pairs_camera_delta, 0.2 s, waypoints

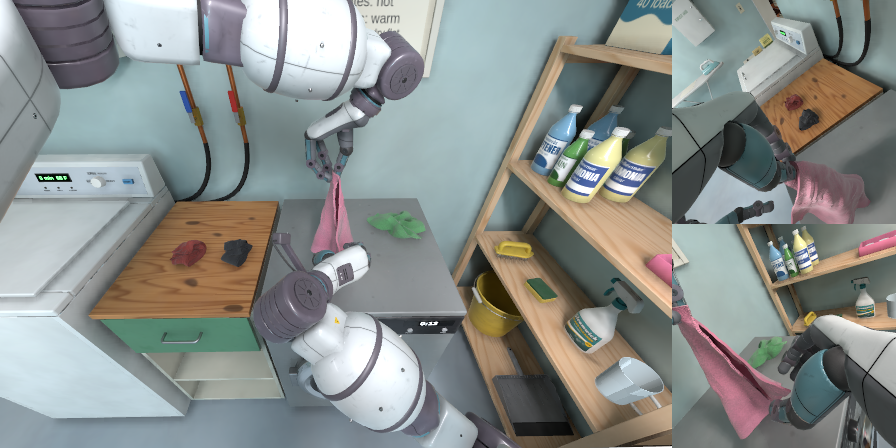R 1 69 621, -19 -7 98, 97 -15 18, 40, tips 21 28 153, 30 88 154, 5 88 154. L -14 -124 620, 0 77 64, 100 6 -7, 0, tips 22 -44 154, 30 -61 154, 6 -61 153. Base. Head 0 40. Camera 1517, 0 -76 -64

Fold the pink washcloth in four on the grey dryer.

R: position x=-1 y=-2 z=+17 rotation rx=-0.2 ry=-0.1 rz=-0.1 grip=-1 thumb thumb_x=+0 thumb_y=+0 thumb_z=+0 | L: position x=+1 y=+0 z=+0 rotation rx=+0.4 ry=+0.0 rz=+0.1 thumb thumb_x=+3 thumb_y=-31 thumb_z=-12 index index_x=-2 index_y=+19 index_z=-8 middle middle_x=+1 middle_y=+6 middle_z=-3 | base forward=+0 left=+0 turn_left=+0.0
